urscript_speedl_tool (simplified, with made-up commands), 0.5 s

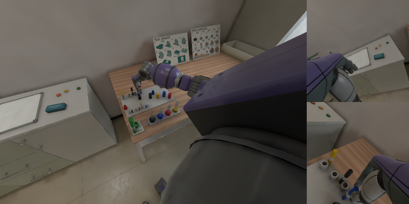R -114 504 553, 0 100 1, -64 0 77, 3, tips 15 32 125, 16 58 127, 7 44 74, -10 40 66. L -468 132 17, 0 100 0, 71 0 -71, 96, tips 15 12 123, 21 -106 124, 4 -106 125, -13 -107 122. Base. Head -45 50. Camera 577, 0 77 64, 100 0 0

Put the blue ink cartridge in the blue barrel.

right: speedl(in_tool([0.001, -0.006, -0.057, 0.00, 0.00, 0.00]), a=5)
right: rq_move(254)
right: set_thumb([0.002, 0.022, -0.008])
right: set_index([0.004, -0.020, -0.009])
right: set_middle([0.000, 0.000, -0.010])
right: set_ring([0.000, 0.000, -0.010])
left: speedl(in_tool([0.000, 0.000, 0.000, 0.00, 0.00, 0.00]), a=5)
left: rq_move(0)
left: set_thumb([0.000, 0.000, 0.000])
left: set_index([0.000, 0.000, 0.000])
left: set_middle([0.000, 0.000, 0.000])
left: set_ring([0.000, 0.000, 0.000])
set_base([0.000, 0.000, 0.000])
set_head([0.00, 0.00])
